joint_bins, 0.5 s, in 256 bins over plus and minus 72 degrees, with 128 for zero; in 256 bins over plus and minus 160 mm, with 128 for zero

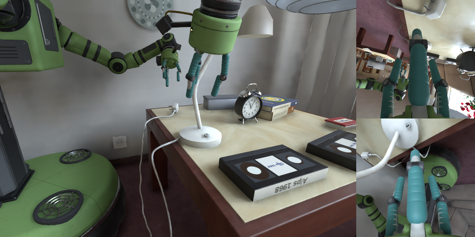R joints 95 71 -92 84 115 -86 16, 476 -362 629, 2 42 -91, -6 -91 -42, 55. L joints 57 12 -23 66 73 -109 158, 540 54 599, -20 -64 -74, 78 35 -51, 62. Torso joints 353. Camera 293 -716 690, 33 89 -32, 94 -35 0

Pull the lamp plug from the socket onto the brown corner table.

128 128 128 128 128 128 128 137 128 128 127 128 129 128 128 154 128
